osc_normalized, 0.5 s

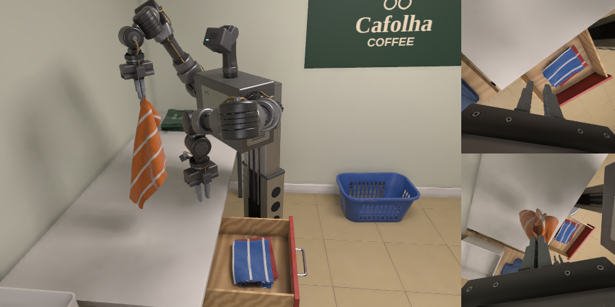R 427 -53 1379, -1 0 -100, -100 0 1, 3. L 367 262 1069, -2 -1 -100, -100 0 2, 20. Base. Camera 790 1110 1723, -48 -75 -46, -83 56 -4

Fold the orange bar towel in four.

[-0.002, -0.001, 0.001, 0.000, 0.000, 0.000, 1.00, 0.000, 0.000, 0.000, 0.000, 0.000, 0.000, 0.64, -0.793, 0.010, -0.043]
